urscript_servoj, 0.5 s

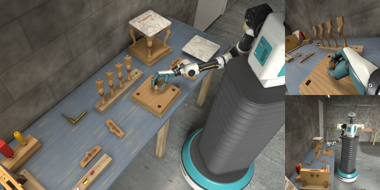R joints -13 13 97 33 -14 39, 461 -256 84, 58 60 -55, 78 -61 16, 25, tips 15 27 124, 21 66 126, 4 67 125, -12 61 122, -28 64 110. Torso joints 457. Base. Camera 748 694 1268, -13 -60 -79, -98 21 0
servoj([-0.2283, 0.2308, 1.6861, 0.5741, -0.2514, 0.6863])
rq_move(189)
set_thumb([0.015, 0.027, 0.124])
set_index([0.021, 0.066, 0.126])
set_middle([0.004, 0.067, 0.125])
set_ring([-0.012, 0.061, 0.122])
set_little([-0.028, 0.064, 0.110])
set_torso([0.457])
set_base([0.000, 0.000, 0.0000])

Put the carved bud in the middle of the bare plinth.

servoj([-0.2280, 0.2308, 1.6851, 0.5750, -0.2514, 0.6855])
rq_move(122)
set_thumb([0.015, 0.015, 0.124])
set_index([0.021, 0.079, 0.126])
set_middle([0.004, 0.079, 0.125])
set_ring([-0.012, 0.074, 0.122])
set_little([-0.028, 0.082, 0.110])
